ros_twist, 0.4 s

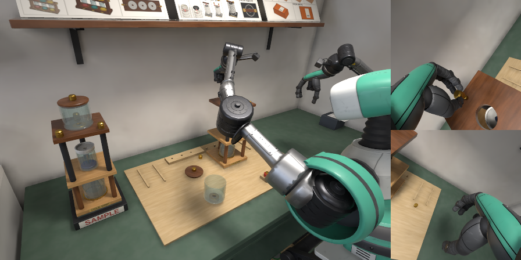R 436 -249 351, 0 0 -100, 98 -17 0, 64, tips 15 7 125, 24 86 125, 7 87 125, -10 40 66, -22 39 59. L 679 14 359, 6 -3 -100, -90 43 -6, 10, tips 15 -36 123, 25 -60 125, 7 -62 125, -11 -43 56, -22 -42 51. Base. Camera -79 665 660, 74 -48 -46, -54 -84 2

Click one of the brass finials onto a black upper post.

right_twist: {linear: {x: 0.000, y: 0.000, z: 0.000}, angular: {x: 0.00, y: 0.00, z: 0.00}}
right_gripper: {position: 0.064}
right_thumb: {thumb_x: 0.000, thumb_y: 0.000, thumb_z: 0.000}
right_index: {index_x: 0.000, index_y: 0.000, index_z: 0.000}
right_middle: {middle_x: 0.000, middle_y: 0.000, middle_z: 0.000}
right_ring: {ring_x: 0.000, ring_y: 0.000, ring_z: 0.000}
right_little: {little_x: 0.000, little_y: 0.000, little_z: 0.000}
left_twist: {linear: {x: -0.004, y: -0.001, z: -0.010}, angular: {x: -0.02, y: -0.09, z: 0.00}}
left_gripper: {position: 0.000}
left_thumb: {thumb_x: 0.001, thumb_y: 0.003, thumb_z: 0.003}
left_index: {index_x: 0.000, index_y: 0.000, index_z: 0.000}
left_middle: {middle_x: 0.000, middle_y: 0.000, middle_z: 0.000}
left_ring: {ring_x: 0.000, ring_y: 0.000, ring_z: 0.000}
left_little: {little_x: 0.000, little_y: 0.000, little_z: 0.000}
cmd_vel: {linear: {x: 0.000, y: 0.000}, angular: {z: 0.000}}
